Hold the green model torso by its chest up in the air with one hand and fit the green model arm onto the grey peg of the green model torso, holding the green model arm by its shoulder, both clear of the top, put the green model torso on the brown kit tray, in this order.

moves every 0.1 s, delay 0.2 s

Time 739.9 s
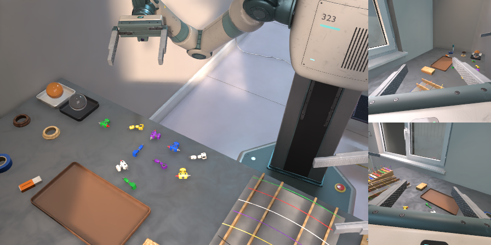C544 R463642452496517402400505505128e513692554 L564645347401513498496488599128e678700379

R501499501 L501499501
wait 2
Re503498499 L501500500e501498503
Re505497498 Le502496506
R502499500e508496498 Le503495508
R502500500e509495497 Le504494509
Re510494497 Le504493510
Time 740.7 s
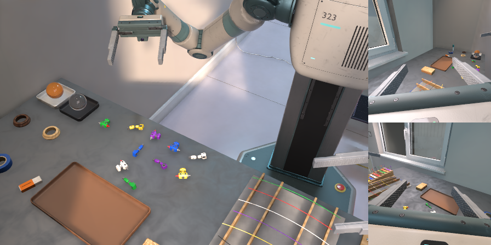C544 R463642452496517402400505505128e515691553 L564645347401513498496489599128e679699380

Re511492497 Le505491511
Re512491497 Le505490512
Re513489496 L502500501e505488514
Re515488496 Le505487515
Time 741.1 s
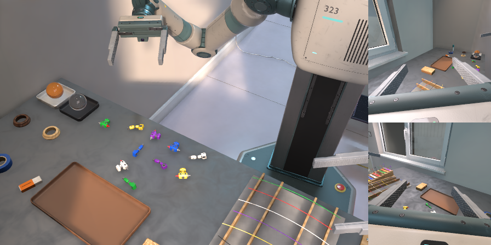C544 R463642452496517402400505505128e518689552 L564645347401513498496488599128e680697383

Re516487495 Le506485516
Re516485495 Le506484516
Re517484495 Le506483516
Re517483495 Le505482516
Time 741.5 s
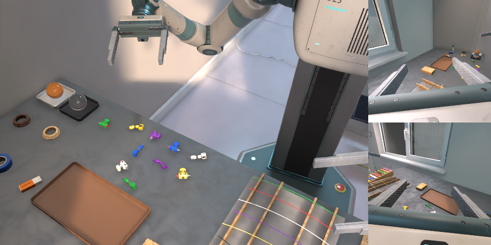C544 R463642452496517401400505505128e523685551 L564645347401513498496489599128e682692388

R501500501e516483494 Le505481516
Re516483494 Le505481515
Re515482494 Le505481515
Re515482494 Le504480514
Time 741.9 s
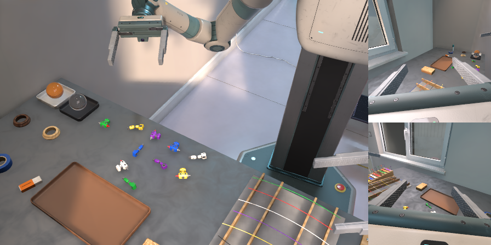C544 R463642452496517401400505505128e529679549 L565645347401513498496488599128e684686393

Re514481494 Le504480514
Re513481494 Le503479513
Re513481494 Le503479513
Re512480494 Le502479513
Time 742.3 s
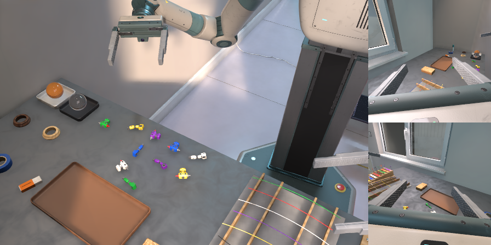C544 R463642452496517402400505505128e534673547 L565645347401513498496488599128e685679398

Re512480494 Le502479512
Re511480494 Le502479512
Re511480494 Le501479511
Re510480494 Le501478511
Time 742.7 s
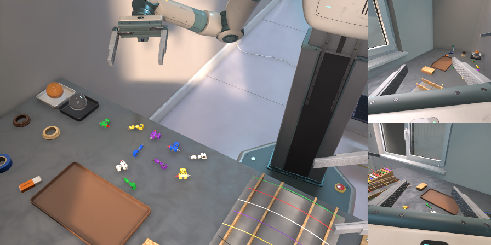C544 R463642452496517401400505505128e539667544 L565645347401513498496488599128e686672403

R501498501e510479494 L501499500e500478510
Re509480494 Le500479510
Re507483495 Le499483508
Re505487496 L501499501e499486506
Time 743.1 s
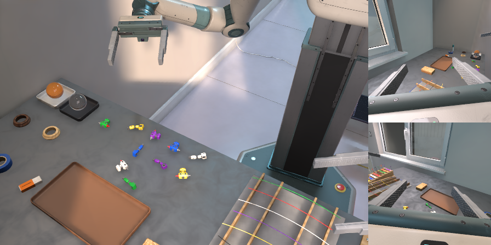C544 R463642452496517401400505505128e542660542 L565645347401513498497488599128e687664407

Re504489497 Le500489505
hold
R501498500e502493498 Le500493502
Re501495499 L501498500
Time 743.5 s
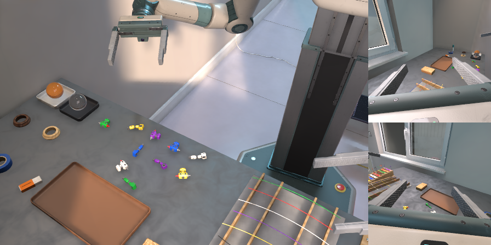C544 R463642452496517402400505505128e545654540 L564645347401513498496488599128e686659409

hold
hold
hold
R500508492505496503460 L501498501500500500460
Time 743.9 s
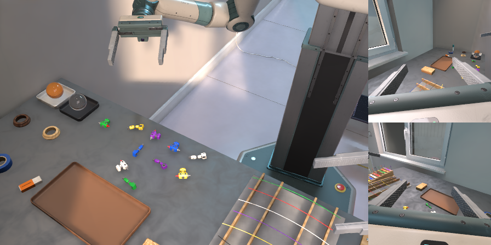C544 R463642452496517402400505505128e545652540 L565645347401513498496488599128e686657410

R499518482512491506460 L501499501500500500460
R497532469520486509460 L501499501500500500460
R495541460525482511460 L500499500500500500460
R495547455528480513460 L500499501500500500460
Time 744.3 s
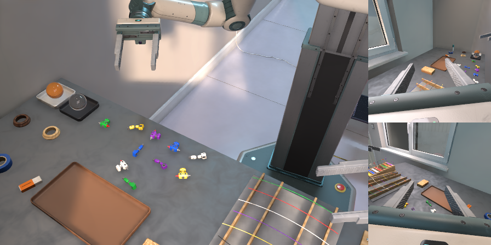C544 R463646448501525403400501499075e541652540 L565645347401513498496488599075e686657410

R495549454530479513478e425482479 L501499501500500500480
R496549454531479514500e425481469
R495548454531479514500e426479458
R495548454531479514500e430479448
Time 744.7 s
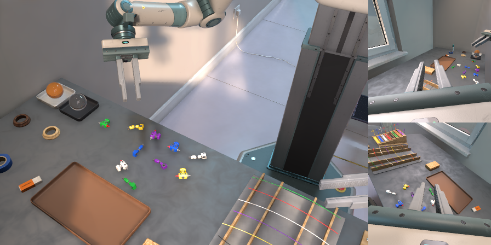C544 R461663432518556419404491473026e518647537 L564645347401514498496488599028e686657410

R495548455530479514500e437480436
R494548456530479514500e448482425
R494547457529480514500e460485417
R495546464524483512500e476490423
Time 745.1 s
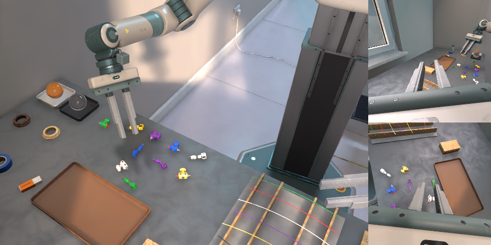C544 R459681415524584451416492446026e494640520 L564645347401514498496488599028e687657410

R497545472519487510500e490496436
R499541484511492506500e500501458
R500534493e505505477
R501521498501499502500 L501498501
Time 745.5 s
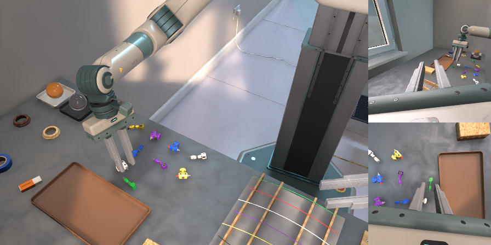C544 R457698403519596481429500429026e483636494 L564645347401514498496488599028e687657410

R501510500
R501502500
hold
hold
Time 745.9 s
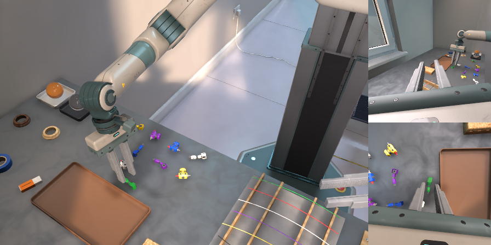C544 R457705402517597483431500428026e485637488 L564645347401513498496488599028e687657410

hold
hold
R501498501 L502498501
R501497501
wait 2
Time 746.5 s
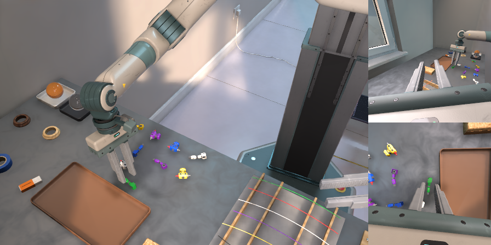C544 R457706402517597483431500428026e485638489 L564645347401513498496488599028e687657410

R501498501
L501499501
hold
R502500501
R502502500
R503504499500499500500
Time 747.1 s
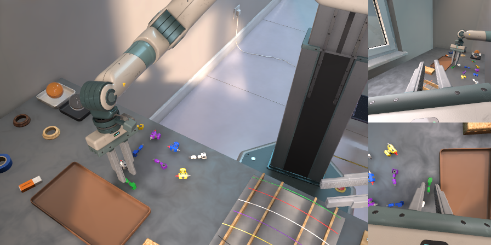C544 R457705402517597483431500428026e485638489 L565645347401513498496488599028e687657410

R503505499
R503505499
R503505499500499500500
R503505499
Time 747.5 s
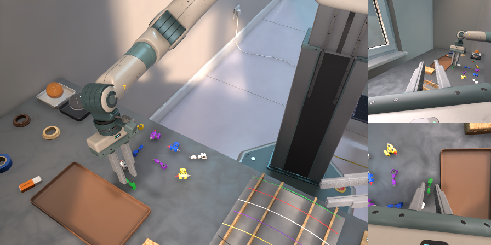C544 R458707401517597483431500427026e485638488 L565645347401513498496488599028e687657410

R503506499
R503506499
R502505500
R501505500
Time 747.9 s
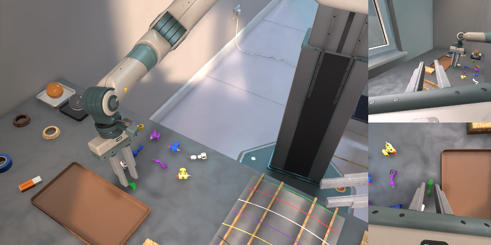C544 R459710401518597484432500427026e486638488 L565645347401513498496488599028e687657410

R500506501
R500506501
R500506501
R500505500
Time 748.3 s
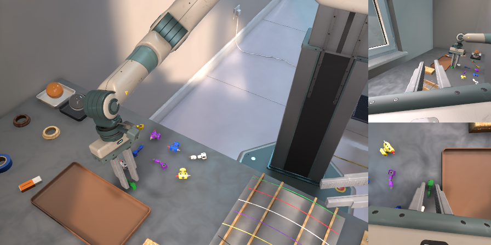C544 R459712401518597484432500427026e486639487 L565645347401513498496488599028e687657410

R500506500
R500505500
R501499500
hold
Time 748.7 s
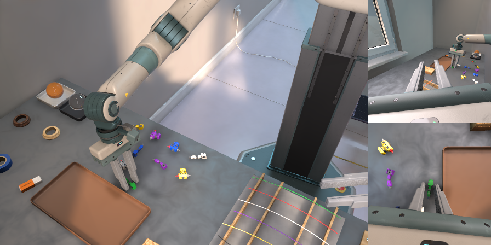C544 R458713401518597484432500427026e486639487 L565645348401513498496488599028e687657410

hold
R501499501
hold
hold
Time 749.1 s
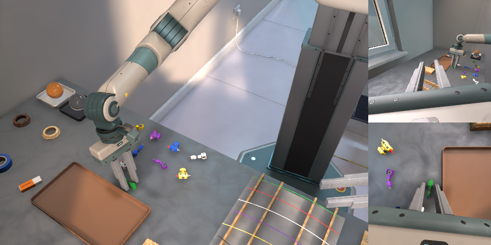C544 R458713401518597484432500427026e486639487 L564645347401513498496488599028e687657410

R501499501500500500482
hold
hold
hold
R501491500 L497500504503502500500
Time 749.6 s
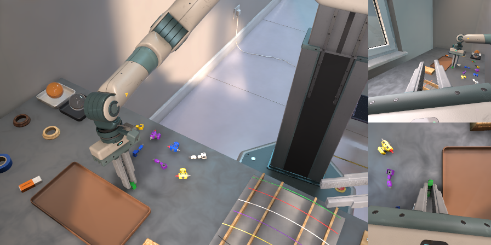C544 R458713401518597484432500427012e486639487 L565645347401513498496488599028e687657410

R501478500 L491503511507506499500
R510463498497502497500 L481505520513511498500
R527454495493506492500e503503515 L473508529519516497500
R544453492490511487500e513511520 L467511536523518495500
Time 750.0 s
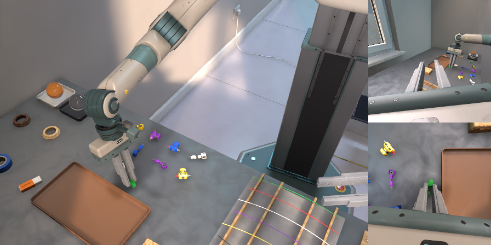C544 R458709401517597483432500427012e486638488 L563645349401514503500483599028e686657409

R557456489487514483500e524519523 L464512540525518494500
R563460487485516481500e532524524 L462512541524512491500
R566462486484517480500e540527523 L462512541521501485500
R566462486483518480500e547528522 L463512540516491480500
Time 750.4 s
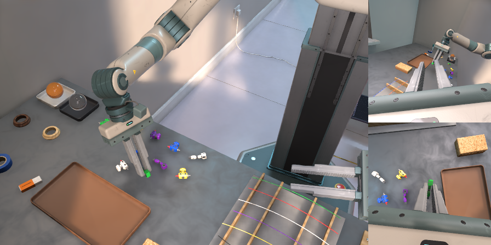C544 R473694398528591469423502436012e489641495 L551649361405515527518457588028e677655402

R567461486483518480500e554529520 L467510537512484477500e479507517
R564463487484517481500e557528517 L469509534509480476500e469510524
R558467488485515483500e557525513 L469509531507478476500e455510529
R549472489487513485500e552520510 L466511525506480479500
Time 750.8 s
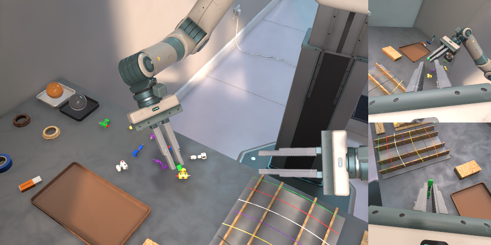C544 R496681393538575445412510453012e504650503 L538654375408533522497438579028e669657403

R539478491490510488500e545515507 L464515519505484483500
R527484494493507492500 L466518512503489489500
R515491497 L472517507
R507496499498501498500 L481513503
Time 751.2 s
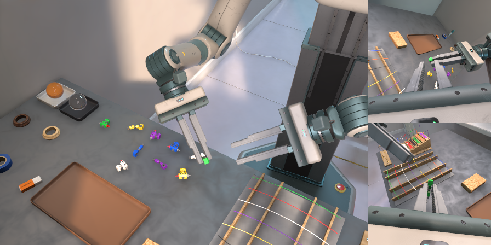C544 R512672389540559430409519464012e522658507 L525659384415553506466437570028e653660413

L490506501500499499500
L497502501
hold
hold
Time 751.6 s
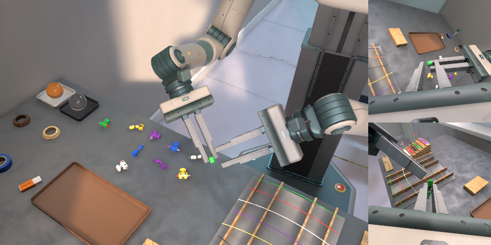C544 R514671388540556428408521465012e526659508 L518663385417556503461438568028e645659416

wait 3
R502500500 L502499499
hold
hold
R501499500
hold
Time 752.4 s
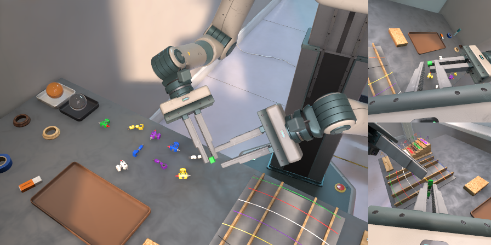C544 R514671388540556428408521465012e527659508 L518663385417556503461438568028e645659417

hold
L498501501
L495503501
L490506501
L488507501
L489507501
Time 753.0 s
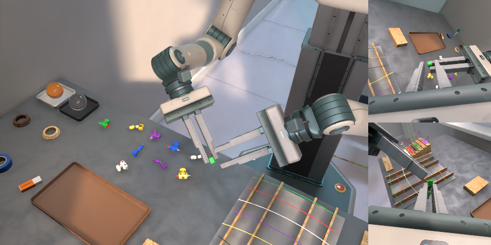C544 R514671388540556428408521465012e527659508 L518664385417556503461438568028e644659417

L492505501
hold
L499500501
hold
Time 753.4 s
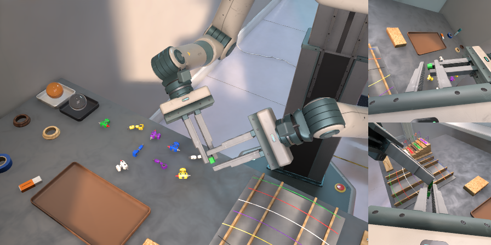C544 R514671388540556428408521465012e527659508 L513667385417556503461438568028e641659417

hold
hold
L501499501500500501472
hold
L502499500
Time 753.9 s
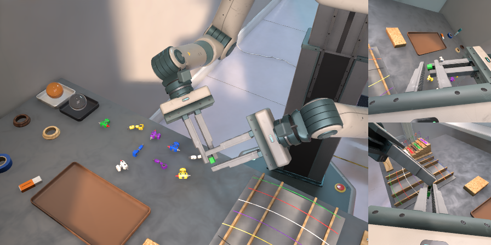C544 R514671388540556428408521465012e527659508 L513667385417556503461438568028e641659417

hold
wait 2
R501499500500500500540
R501499501500500500540
R501499501500500500536
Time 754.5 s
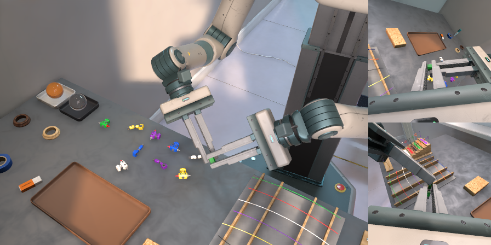C544 R514671388540556428408521465012e527659508 L513667385417555503461438568013e641659417

hold
R498495506
R492488515501500500500
R481488527505500498500 L499502495497502501500
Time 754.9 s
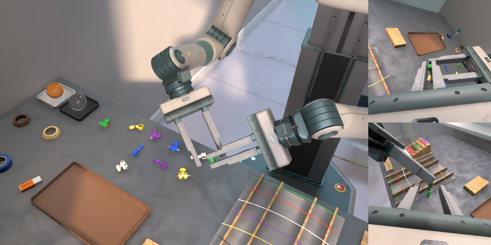C544 R514671388540556428408521465054e527659508 L513667385417555503461438568013e641659417

R467496538512500494500 L494507486492506502500
R455507544519500490500e452480510 L488514473486513505500
R449514546524499487500e446476503 L483521461481519507500
R447517545526499487500e445473498 L483521456480520508500
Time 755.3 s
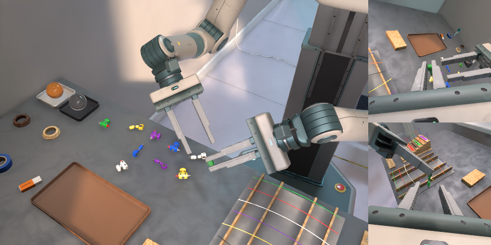C544 R506669398542561433409527468054e520656512 L512668382416554504465441573013e641658415

R447518545527499487500e443469496 L488517461483516507500
R447519546527499487500e437460500 L493510474488510505500
R448519547527498487500e431449502 L497504488493505503500
R446518548527500491500e431440503
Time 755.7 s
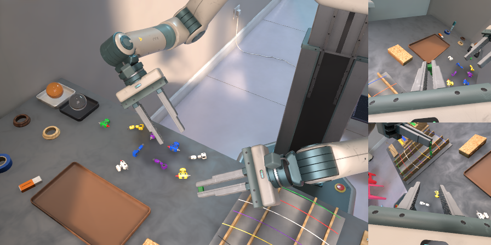C544 R487675414554570454416550479054e502647513 L506676369414549511487457589013e642652397

R445518547528503499500e445446500
R445518546529506509500e460458498 L502499500
R447519545530507516500e472469497
R448519545531507520500e476472495
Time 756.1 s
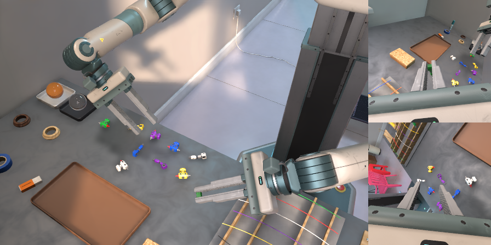C544 R468682430561576477421562499054e479629514 L505676367413548511490461592013e641650394

R448518545531507521500e476470492
R448518545531507522500e479474486
R447519545531507522500e484483480
R451520542529506521500e491494475
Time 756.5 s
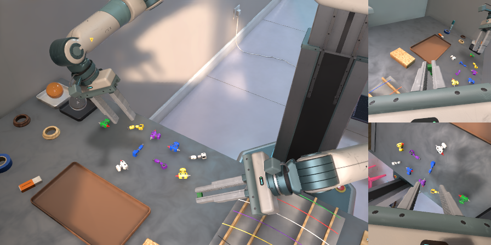C544 R450689445541591505411539525054e470618513 L505676367413548511490461592013e642650394

R458522537525505518500e497503472
R470524527518503514500 L501498500
R485527516510501508500
R496523507504500504500
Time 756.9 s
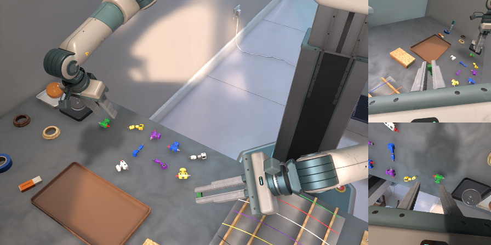C544 R433697460522592533409507540054e466614506 L505676367413548511490461591013e641650394

R501514502
hold
hold
hold
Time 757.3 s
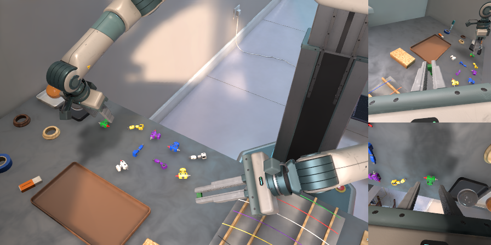C544 R430705462517591539409500541054e467617502 L505676367413548512490461591013e641650394

hold
R501503500500500500500
R501508501
R501513501
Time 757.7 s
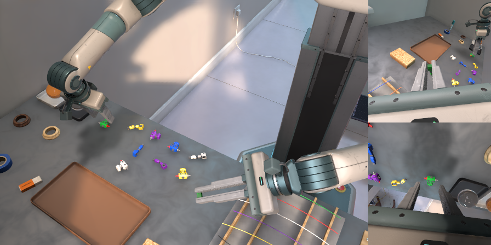C544 R430705462517591539409500540054e467617502 L505676367413548511490461591013e641650394

R501516502500501500500
R501514502
R501511501
hold
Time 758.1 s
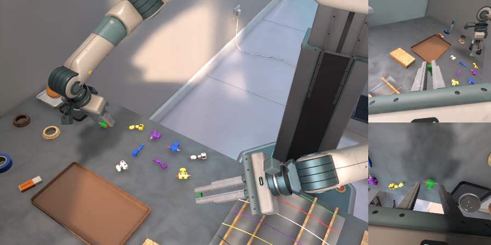C544 R430710463518590539409500541054e468619500 L505676367413548511490461591013e641650394

R501502501
hold
hold
hold
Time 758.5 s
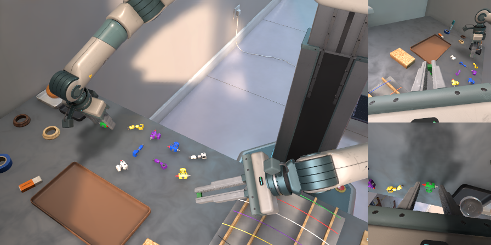C544 R430712463518590539409500541054e469620498 L505676367413548512490461591013e641650394

R502498500500500500482
hold
hold
hold
R501496501 L501499501499501501500
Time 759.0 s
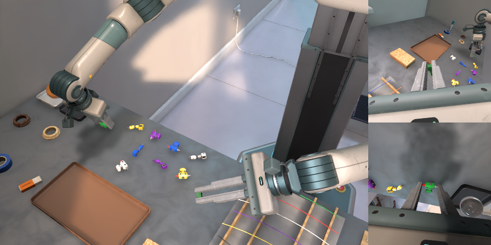C544 R430712463518590539409500541043e469620498 L505676367413548512490461591013e641650394

R501486501499500501500 L501499501495505502500
R501476501497500502490 L502499500491509504500
R501476501489500505500 L502498500486514506500
R501482501481500508500 L502499500482517507500
R501489501476500510500 L501498501481518508500
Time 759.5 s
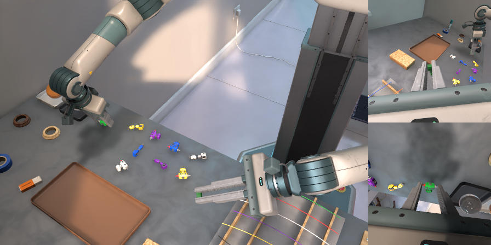C544 R430709463517591538409500541043e468618501 L505676367413547513496465594013e642649392

R501493501474501511500 L501498501481518507500
R502495500475501511500 L502499501482518507500
R502496499475500510500 L501499500482517507500
R501496499475500510500 L501499500482517507500
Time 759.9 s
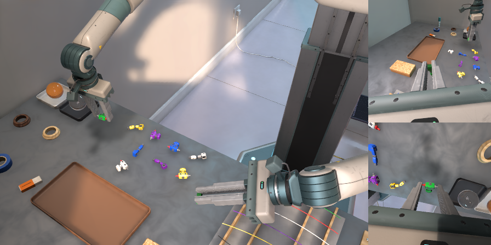C544 R430704463506599515409499541043e468610523 L505676367412543522518487597013e642646387

R502497499475500511500e522491549 L501499500481517507500
R501497499472500512500e535505551 L502499501479519508500
R502498500469500514500 L502499501477522509500
R500498501467500515500 L501499501475524509500
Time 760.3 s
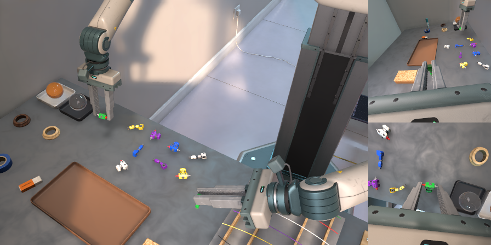C544 R430703462493599485409500541043e472603541 L505676367414542531538510592013e640643383

R500498502467500516500 L501498501475524509500
R500498502472501514500 L501499501479520508500
R500499502478501511500e527511517 L501499500484515506500
R500499501482501509500e522513509 L501499500487512505500
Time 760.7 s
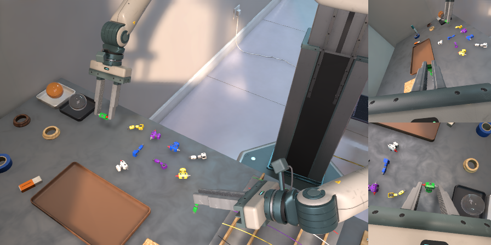C544 R431703462479584450409501541043e489608558 L505676367420543541558539572013e634638378

R499500501485501508500e530526503 L501499500488511504500
R499501502485501507500 L501499501488511505500
R500501501483500508500 L501498501488512505500
R502502500481500509500 L502498500487513505500
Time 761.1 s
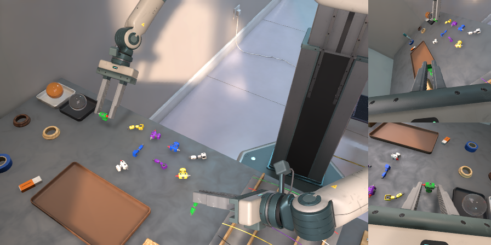C544 R430703463469567432409500541043e499614563 L505677367424545547565555552013e630634376

R503506499483500508500 L502499500487512505500
R503512498488500507500 L501499500488511504500
R502514499493500504500 L501499501491508503500
R501512500
